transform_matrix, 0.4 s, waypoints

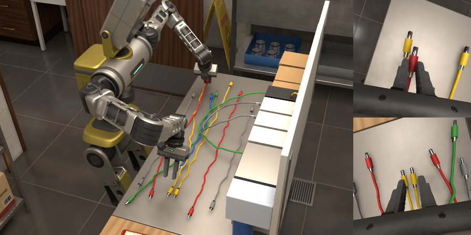R 310 -200 89, -2 -42 -91, -100 3 0, 23. L 219 525 44, -4 42 -91, 99 11 0, 14. Base. Camera 812 -1283 1297, -31 72 -62, 93 36 -4
right matrix: -0.024 -1.000 -0.015 0.310 -0.905 0.028 -0.425 -0.200 0.425 0.004 -0.905 0.089; gripper: 0.023
left matrix: -0.097 0.994 -0.043 0.219 0.900 0.106 0.423 0.525 0.425 0.003 -0.905 0.044; gripper: 0.014
base: 0.000 0.000 0.000

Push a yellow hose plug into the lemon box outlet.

right matrix: -0.024 -1.000 -0.015 0.310 -0.905 0.028 -0.425 -0.200 0.425 0.003 -0.905 0.089
left matrix: -0.228 0.968 -0.103 0.178 0.876 0.250 0.412 0.522 0.424 0.004 -0.906 0.025; gripper: 0.000
